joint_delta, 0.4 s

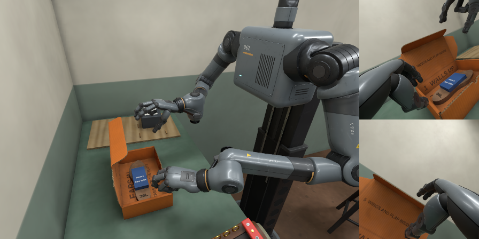R joints 8 41 -53 118 -57 -56 94, 530 -78 1112, 75 8 -66, 66 -2 75, 80, tips 17 -3 124, 28 93 126, 6 96 124, -13 40 67. L joints -12 28 -21 117 35 -25 1, 521 136 989, 37 -42 -83, -82 27 -51, 37, tips 17 -20 124, 26 -74 125, 6 -74 125, -13 -40 67. Torso joints 827. Base. Camera 642 586 1495, -31 -82 -48, -94 34 2

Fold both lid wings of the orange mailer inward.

R416684586651731574495470t500518500i499487499m500481500r500500500 L517495561565463332614501t500500500i500500500m500500500r500500500 B500500500
